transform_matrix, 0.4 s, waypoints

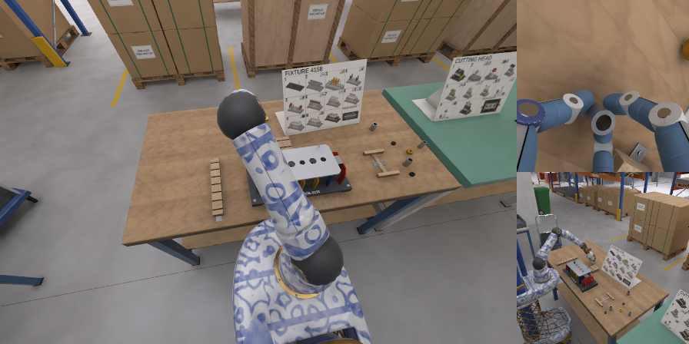R 667 22 34, 43 -13 -89, 19 -95 23, 13, tips 0 -18 146, 9 4 145, -13 8 146. Base. Camera 10 138 714, 54 -10 -83, -18 -98 0
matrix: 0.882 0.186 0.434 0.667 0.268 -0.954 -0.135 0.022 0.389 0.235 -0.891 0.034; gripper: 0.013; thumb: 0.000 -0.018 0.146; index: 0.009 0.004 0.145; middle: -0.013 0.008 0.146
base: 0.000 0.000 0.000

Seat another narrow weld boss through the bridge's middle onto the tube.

matrix: 0.884 0.187 0.428 0.670 0.248 -0.965 -0.090 0.020 0.396 0.186 -0.899 0.031; gripper: 0.000; thumb: -0.001 -0.003 0.138; index: 0.008 0.003 0.144; middle: -0.002 -0.008 0.137
